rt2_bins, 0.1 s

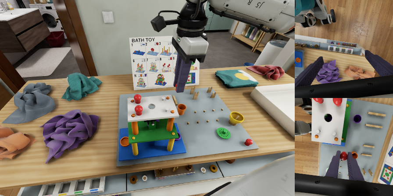R 422 -274 249, 0 -1 -100, 95 -30 0, 21. L 330 329 355, 0 0 -100, 0 100 0, 128. Base. Head -24 43. Camera 146 -34 520, 67 -30 -68, -41 -91 0

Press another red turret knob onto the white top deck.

0 125 142 134 129 127 128 255 128 128 128 128 128 128 0 128 128 128 128 128
